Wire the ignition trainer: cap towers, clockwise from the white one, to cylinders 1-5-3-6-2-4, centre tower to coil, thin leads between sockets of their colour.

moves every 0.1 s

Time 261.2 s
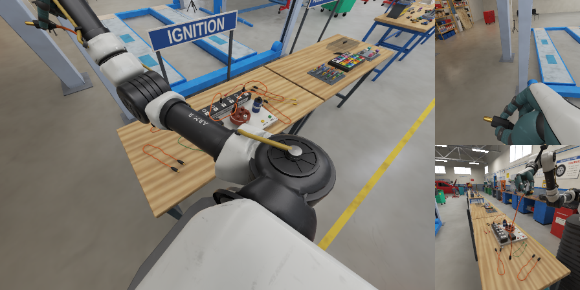C555 R384534373444577469452500588005t518532624i519558626m507545563r490543555l478542551e458555322 E448555

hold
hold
Rt504518494
hold
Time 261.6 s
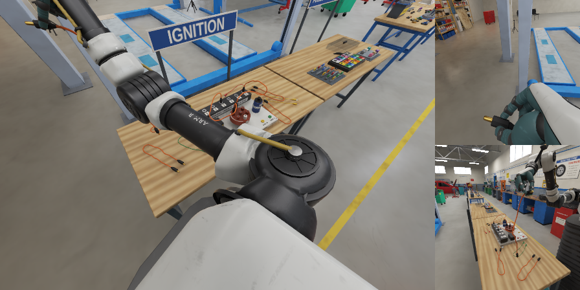C555 R384534373444577469452500588005t519532624i519558626m507545563r490543555l478542551e458555322 E448555

hold
hold
hold
hold
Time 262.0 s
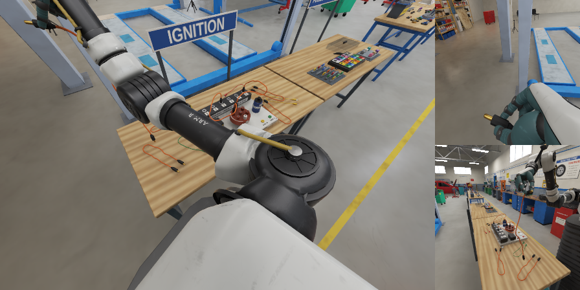C555 R384534373444577469452500588005t521532624i519558626m507545563r490543555l478542551e458555322 E448555

hold
hold
Rt500518494
hold
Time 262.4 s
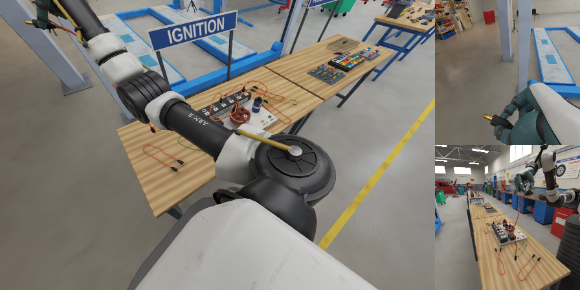C555 R384534373444577469452500588005t520532624i519558626m507545563r490543555l478542551e458555322 E448555

hold
hold
hold
hold
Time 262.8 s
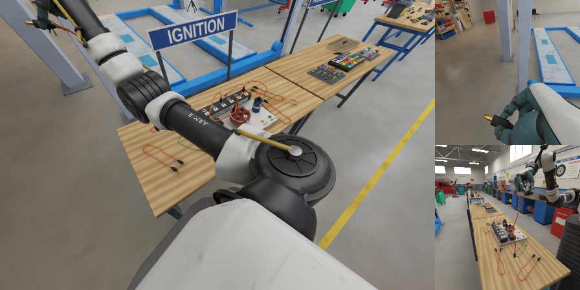C555 R384534373444577469452500588005t520532624i519558626m507545563r490543555l478542551e458555322 E448555

hold
R501492498
R501484498500501501500
R502478497502501502500
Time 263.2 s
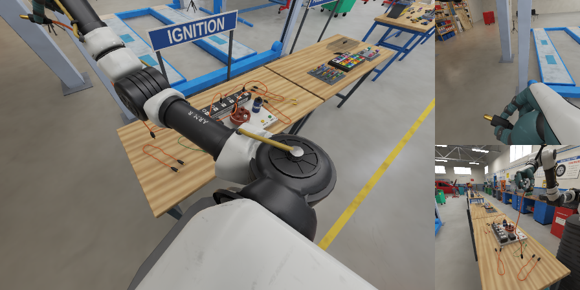C555 R385531373443576469453500588005t520532624i519558626m507545563r490543555l478542551e458552322 E448555

R505478497504500504500
R512486498509501508500
R522497499514502511500
R532510500517503511500t501520493i501479490r500500501
